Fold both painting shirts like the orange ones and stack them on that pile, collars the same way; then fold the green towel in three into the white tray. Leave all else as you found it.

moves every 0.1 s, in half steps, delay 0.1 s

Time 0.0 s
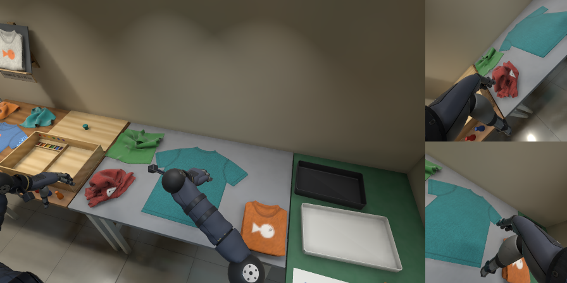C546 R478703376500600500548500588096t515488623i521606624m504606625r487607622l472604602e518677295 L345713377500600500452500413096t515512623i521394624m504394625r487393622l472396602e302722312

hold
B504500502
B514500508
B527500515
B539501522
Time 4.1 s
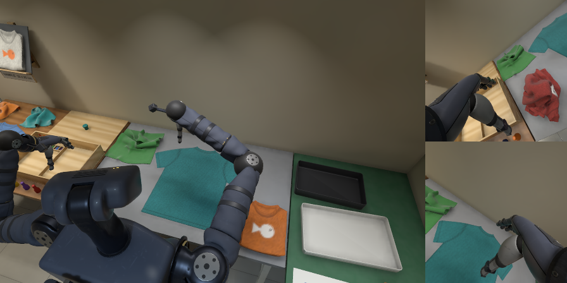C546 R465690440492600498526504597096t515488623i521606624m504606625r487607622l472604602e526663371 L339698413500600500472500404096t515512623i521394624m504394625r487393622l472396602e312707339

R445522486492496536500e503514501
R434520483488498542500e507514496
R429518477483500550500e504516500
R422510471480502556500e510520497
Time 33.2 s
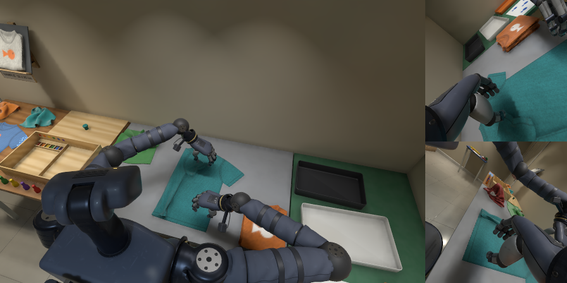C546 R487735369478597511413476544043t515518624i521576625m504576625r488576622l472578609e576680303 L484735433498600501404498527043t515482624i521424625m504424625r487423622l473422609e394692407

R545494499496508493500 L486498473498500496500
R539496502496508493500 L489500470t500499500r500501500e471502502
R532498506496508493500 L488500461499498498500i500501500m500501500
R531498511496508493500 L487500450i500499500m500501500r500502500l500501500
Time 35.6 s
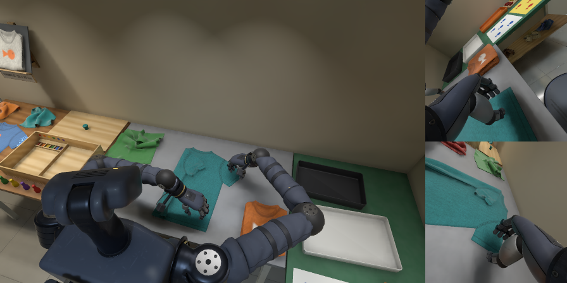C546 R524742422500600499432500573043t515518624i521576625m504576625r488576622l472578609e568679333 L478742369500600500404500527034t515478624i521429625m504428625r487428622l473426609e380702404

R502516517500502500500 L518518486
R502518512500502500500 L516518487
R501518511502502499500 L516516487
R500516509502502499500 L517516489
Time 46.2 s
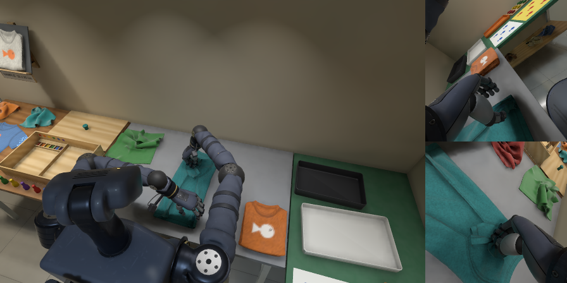C546 R474752443534594495407534513000t518557618i522563628m505544620r488548622l472550609e513684375 L473742369508600497404509526047t515485625i522422626m504423625r487422622l473420609e370700403

hold
L500504500501500502500t500498500i499502500m500501500r500502500l500501500
L501510502502500504500t500496500i499504500m500504500r500504500l500503500
L501514502503500505500t501491499m500502500l500504500
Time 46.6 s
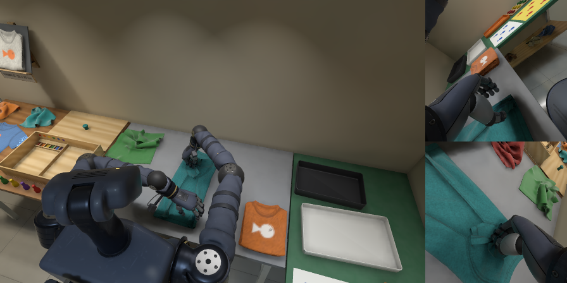C546 R473752443534594495407534513000t518557618i522563628m505544620r488548622l472550609e513684375 L472742369508600497404508526047t515484625i521422626m504423625r487422622l473420609e370700403

L498516501501500506500t500496500i500503500m500503500r500503500l500502500
L498518501501500506500t500494499i500504500r500504500l500504500
L498522501502500508500t501485497i500509498m500505499r500504500l500505500
L498524501503500505500t500499500i500502500m500501500l500504500
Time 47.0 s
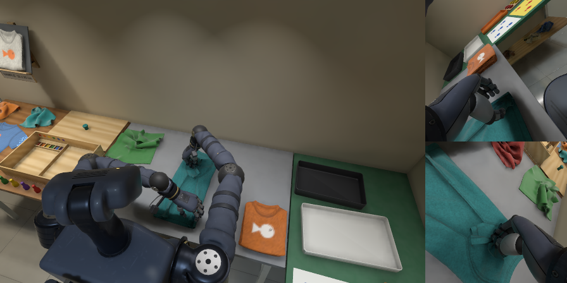C546 R473752443534594495407534513000t518557618i522563628m505544620r488548622l472550609e513684375 L472746369504600499404504527036t515478624i521427626m504426625r487427622l473424609e372700404

L500524500502500504500t501491498i500506499m500504499
L500524500t499506502i500498501m500502501
L498524501
L498522501
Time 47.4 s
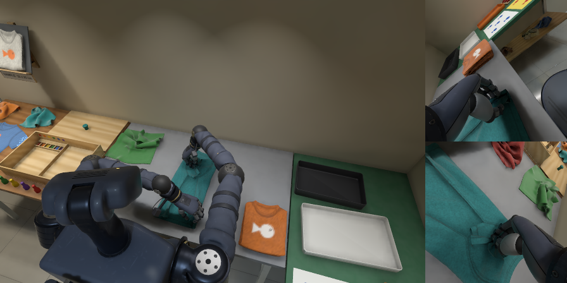C546 R473752443534594495407534513000t518557618i522563628m505544620r488548622l472550609e513684375 L472751369500600500404500527022t516469623i521433625m504430625r487430622l473428609e373702403

L500518500t500503500
hold
hold
hold
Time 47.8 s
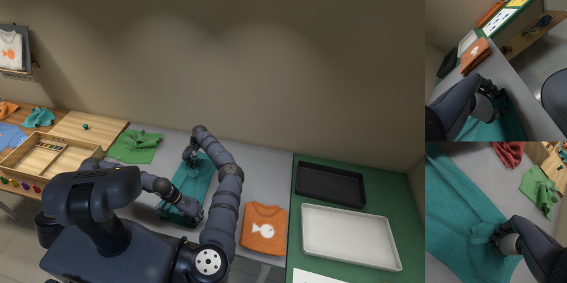C546 R473752443534594495407534513000t518557618i522563628m505544620r488548622l472550609e513684375 L472755370500600500404500527030t515476625i521431626m504431626r487430622l473428609e373704402

Lt500495500i500505500m500505500r500504500l500504500
Lm500506500r500505500l500505500
Lt500495500i500506500m500506500r500505500l500505500
Li500502499m500501499r500508500l500508500
Lt501491498i500505499m500503499r500508500l500507500
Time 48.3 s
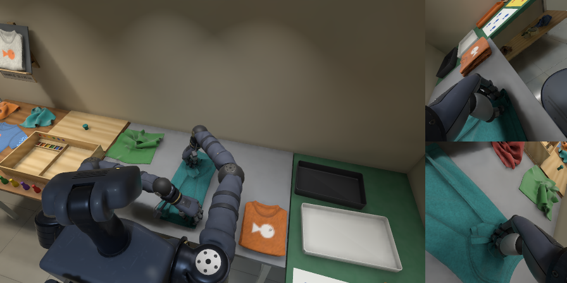C546 R473752443534594495407534513000t518557618i522563628m505544620r488548622l472550609e513684375 L472755370500600500404500527020t515471624i521436626m504437626r487434622l472432609e373704402

Lt501485496i500508498m500504499l500506500
Lt501485495i500508498m500505499
Lt501489496i500506498m500504499r500502500l500502500
Li500505499m500503499r500503500l500502500
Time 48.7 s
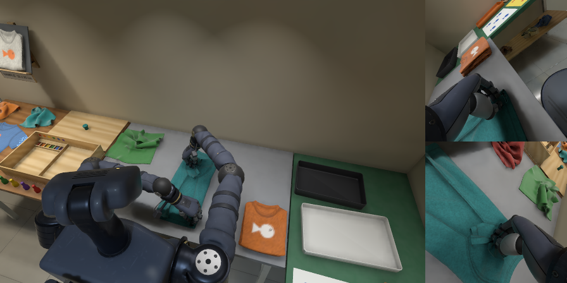C546 R473752443534594495407534513000t518557618i522563628m505544620r488548622l472550609e513684375 L472755370500600500404500527002t516459621i521443624m504441624r487442622l472440609e373704402

hold
Lt501494498m500502499l500502500
Lt501493498i500506498m500502500r500502500l500502500
Lm500502500
Lm500502500
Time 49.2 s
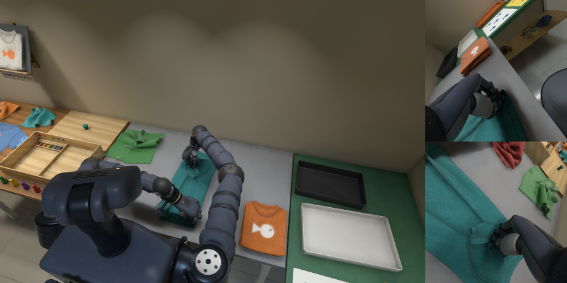C546 R473752443534594495407534513000t518557618i522563628m505544620r488548622l472550609e513684375 L472755370500600500404500527000t516457621i521443624m504444624r487446622l472444609e373704402

Lt501492498i499507498m500502500r500501500l500501500
L497500499
L492490502498500492500i499508497m500503499r500502500l500502500
L487482505495500482500t501491497i500509497l500502500
L479480507491500475500r500502500
L472486508491500471500m500502499l500501500
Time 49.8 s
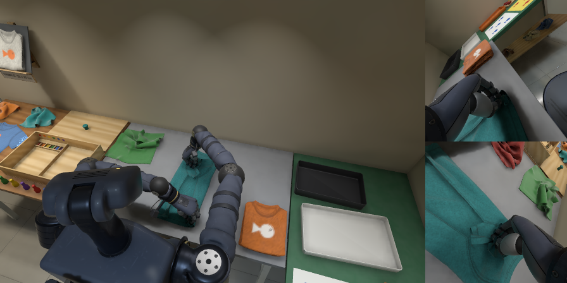C546 R474752443534594495407534513000t518557618i522563628m505544620r488548622l472550609e513684375 L470753370507600498404507527000t516456622i521443625m504446624r487447622l472446609e368704401

L469494510489500467500i499510497l500501500
L467502511489500467500m501502499
L469510510491500471500t501491496r500501500
L473512510494500476500t501490496m500503500l500501500e452488478
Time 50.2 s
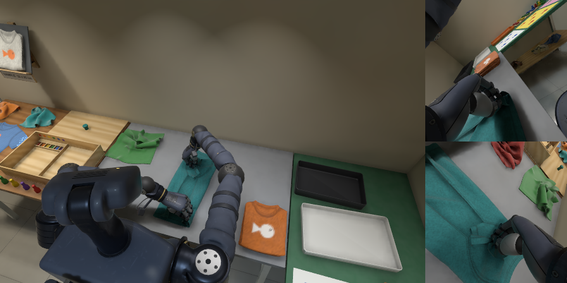C546 R473752443534594495407534513000t518557618i522563628m505544620r488548622l472550609e513684375 L465751372530595491408531525000t516456622i521443625m504446624r487448622l472447609e350705394

L486508507497500486500
hold
Li499511497r500501499l500501500
Lt501489496
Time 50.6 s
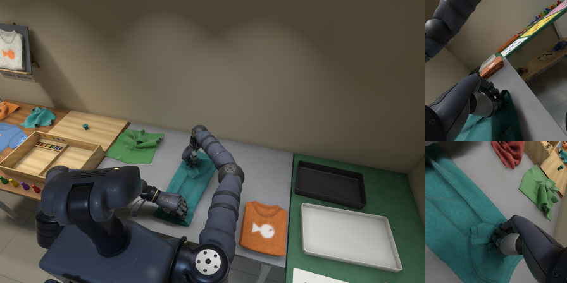C546 R473752443534594495407534513000t518557618i522563628m505544620r488548622l472550609e513684375 L462752373541590489413543524000t516457622i521443625m504447624r487449622l472448609e344704391

Li499511496
Lm501503499r500501500l500501500
Rt502521486i498472488
Rt500510493i498478491m500505501r499505500l499505501 Lt500495498i499505498m500498500r500496501l499496500
Rt498486503i500495497m500515504r500511500l499512501 Lt499508500i500495499m500490500r501491500l499490500
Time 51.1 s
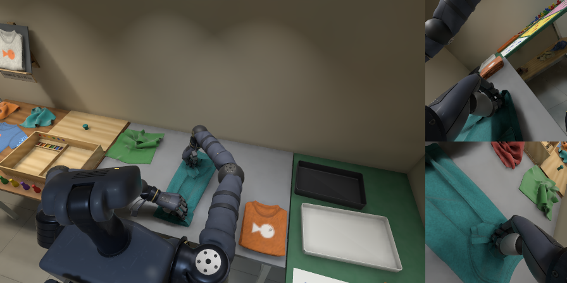C546 R473752443534594495407534513000t517557618i520563627m504544620r488548622l472550609e513684375 L462752373541591489413543524000t516457623i521444626m504448625r487450621l472449610e344704391

Rt498470507i501507499m500523505r500523502l500519500 Lt499517502i500488500m500486501r500482500l500483500
Rt497466507i499506498m499524506r500516500l500512499 Lt499519502i500487500m500486501r500485500l500487500
Rt497472505m500518503l501506499 Lt500512501i500492500r500490500l500492500
Rt499490501m500505501r500502499l501504499 Ll501495500
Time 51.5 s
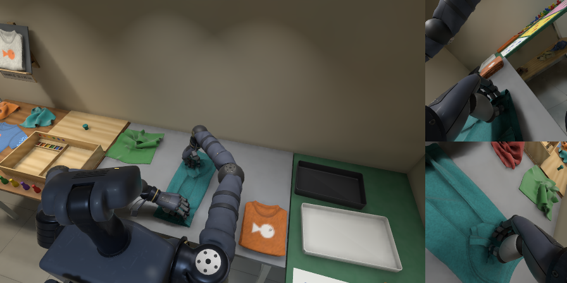C546 R473752443534594495407534513024t515528624i521568626m504567625r487568622l472567609e513684375 L462752373541591489413542524026t515473624i521432625m504433626r487433622l472433610e344704391

Rt500499500l501504500
Rt500503500m500498500
hold
Ri500499500
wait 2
R490500503 L496500500
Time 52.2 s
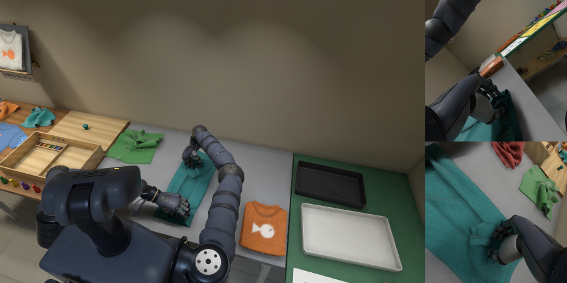C546 R473752443534594495407534513029t515525625i521569625m504569626r487569622l473571609e513684375 L462752373541591489413542524029t515476624i521431625m504431626r487431622l473429610e344704391

R480500506 L489500501
R472500508 L486500503
R471498509 L482500505
R468498508 L480498506
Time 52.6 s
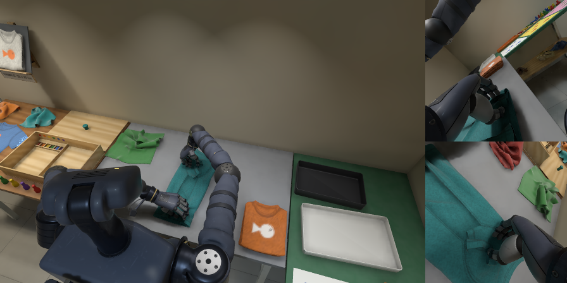C546 R470752444534594495407534513029t515525625i521568625m504569626r487569622l473571609e509684376 L460752373541591489413542524029t515476624i521431625m504431626r487431622l473429610e342703390

R468498508 L480498506
R471498509 L478498505
R472496508t500499500i500501500m500501500r500501500l500501500 L476498506t500501500i500499500r500499500l500499500
R476494506501502502500 L476496506499496503500
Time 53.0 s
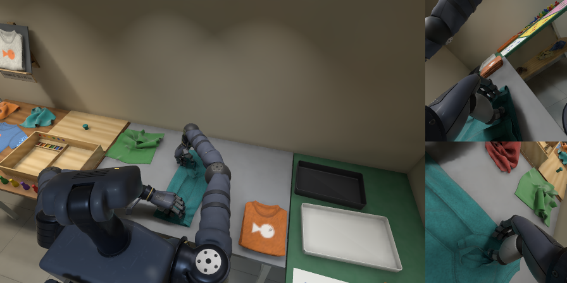C546 R463751446534594495407534512029t515525625i521568625m504569626r487569622l473571609e500685377 L455752375541591489413542524029t515476624i521431625m504431626r487431622l473429610e338702388

R480490506501504506500t500497500i500504500m500503500r500503500l500503500 L476494506501492506500t500503500i500497500m500497499r500497500l500496500
R486480503502508512500 L476484506502490512500r500497500
R488468499505512518500t500497500i500503500m500503500r500503500l500503500 L478472505501488515500t500504500i500496500m500496500r500496500l500496500
R494460497505512518500t500497500i500503500m500503500r500503500l500503500 L479462507503486514500e483464498
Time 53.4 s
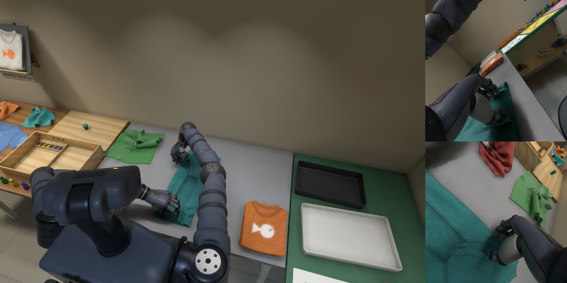C546 R458749447529596495406529516034t515522625i521572625m504572626r487572622l473574609e498684377 L449750376537592491410538520034t515478624i521429625m504429625r487428622l473426610e333698386

R494458497504512516500t500497500m500503500r500503500l500503500 L480460506505486513500t500503500i500497500m500497500r500497500l500497500
R494462497503510514500t500497500i500502500r500503500l500503500 L484462504502488512500i500498500
R495468496502508512500 L487468505500490509500m500498500
R499480498 L492482502500494504500
